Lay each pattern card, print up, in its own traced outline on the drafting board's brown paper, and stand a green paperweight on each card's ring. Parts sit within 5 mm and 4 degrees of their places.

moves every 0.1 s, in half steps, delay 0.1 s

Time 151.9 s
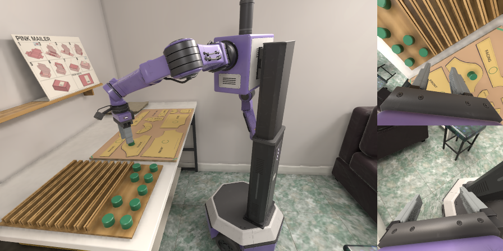C524 R640707522542575449439481423094e597584553 L427590417500600500438499579048e494509377

L547500356499496498500
L545500356
L545500356500496500500
L545502356
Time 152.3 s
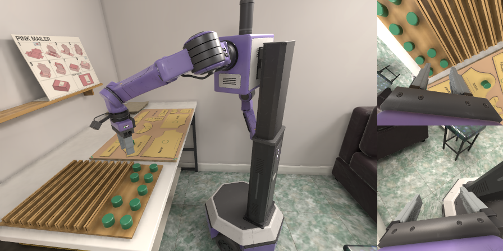C524 R640707522542575449439481423094e597584553 L434589395500600500437500578048e507506372

L544506359498496501500
L544514363
L541526371498496501500
L537544384
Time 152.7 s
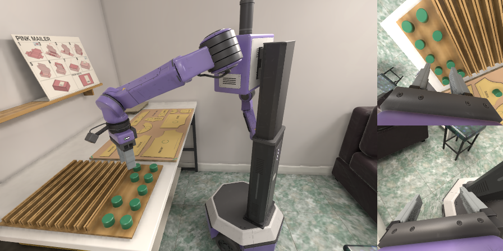C524 R641707522542575449439481423094e597584553 L440591374500600500436500577048e518505370

L531562401
L525578423499498498500
L517586446
L509576468
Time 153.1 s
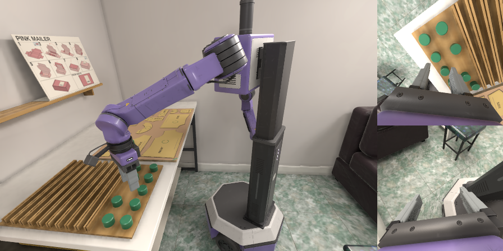C524 R641707522542575449439481423094e597584553 L445600359500600500435500576048e520509369

L505560485
L502536495
hold
hold
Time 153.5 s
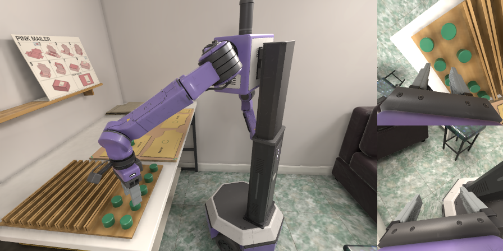C524 R640707522542575449439481423094e597584553 L446609356501600500435500576048e517513370

hold
hold
L498518501
L500536500
L500550500
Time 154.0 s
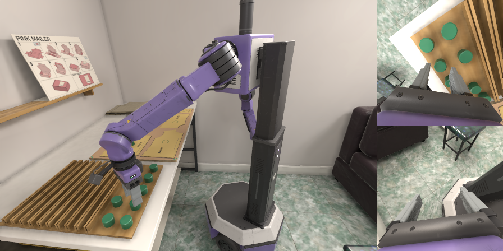C524 R641707522542575449439481423094e597584553 L446610356500600500434500576048e517513370

L500548500
L500534500
hold
hold
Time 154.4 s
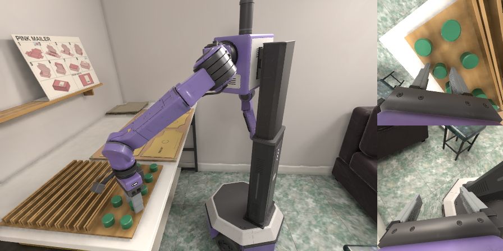C524 R640707522542575449439481423094e597584553 L445617356500600500434500576048e514516370

L500502500501500502460
L500500500501500502460
L500500500500500500464
hold
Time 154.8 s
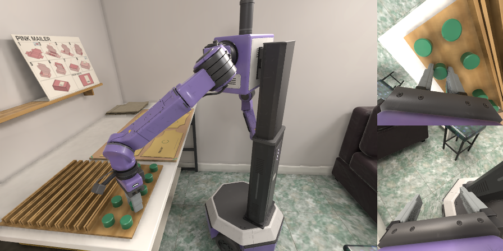C524 R640707522542575448439481423094e597584553 L446618356500600500434500576033e514516370

L500498500
L500480500
L499460503
L492438518e523478497
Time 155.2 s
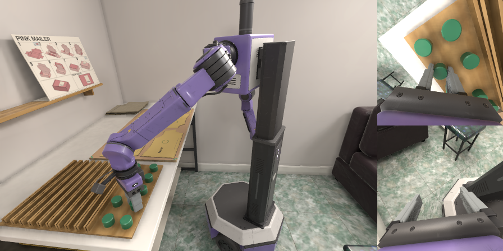C524 R640707522542575449439481423094e597584553 L445617356500600500435500576033e514516370

L484428541
L467436574
L453454603500500500500
L443474625
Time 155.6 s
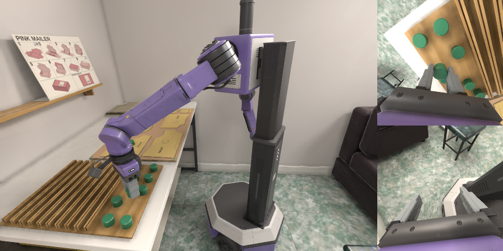C524 R641707522542575449439481423094e597584553 L443607362500600500434500575033e516512370

L437488638
L435494643
L436498645
L436498645
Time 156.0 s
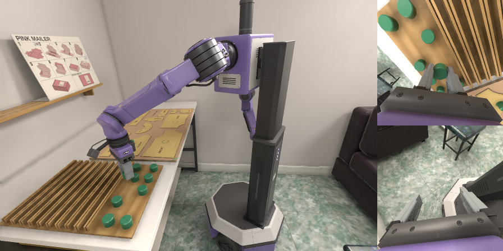C524 R640707522542575449439481423094e597584553 L433605382500600500434500575033e508510371

L436498645
L434498646
L436498645
L435498643
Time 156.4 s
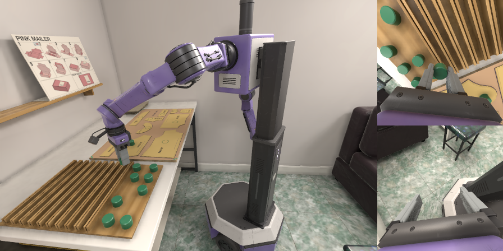C524 R640707522542575449439481423094e597584553 L424605404500600500434500575033e495512376

L435498643
L436498645
L434498646
L434498646
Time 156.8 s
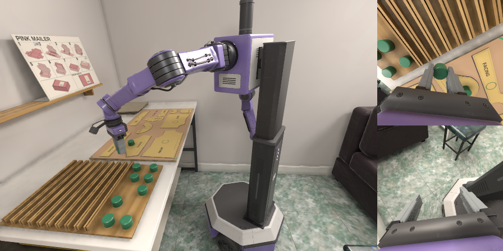C524 R640707522542575449439481423094e597584553 L414605426501600500434500575033e481515385

L436498645
L435498643
L437498642
L438504635
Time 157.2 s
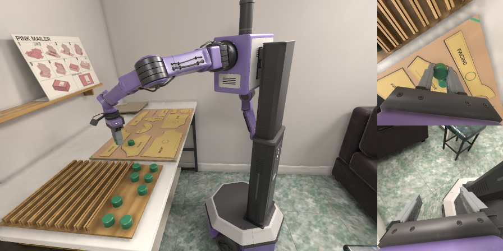C524 R640707522542575449439481423094e597584553 L404605447501600500434501575033e467518399

L443514627e446526617
L451530608
L460546587
L474552558
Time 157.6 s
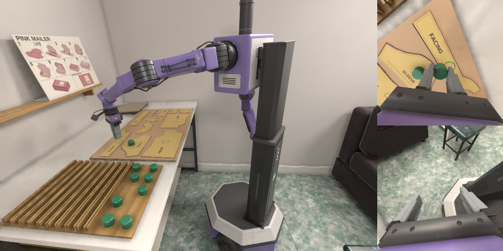C524 R640707522542575448439481423094e597584553 L395607466501600500434501575033e458521417

L485548532
L494534511
hold
hold
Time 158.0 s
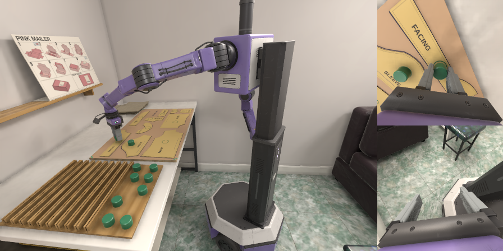C524 R640707522542575448439481423094e597584553 L393615472500600500434500575033e455526427

hold
hold
hold
L503504501
L503508501500500500515
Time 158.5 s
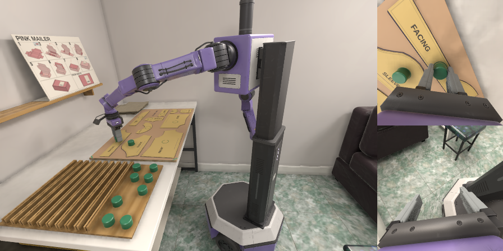C524 R640707522542575448439481423094e597584553 L392615472500600500434500576033e455526428

hold
hold
hold
L502498499
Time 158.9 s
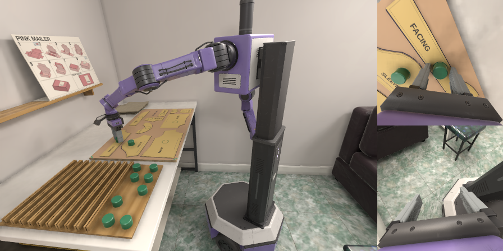C524 R640707522542575448439481423094e597584553 L393616472500600500434500575048e455527428

L502480499
L503456497
L504424488
L507398474
L514386449
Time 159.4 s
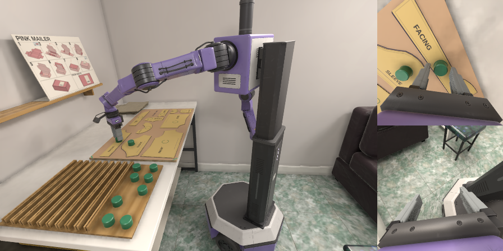C524 R640707522542575448439481423094e597584553 L393611472500600500434500576048e455524425

L522388422e532460403
L531408397
L536432375
L538458364
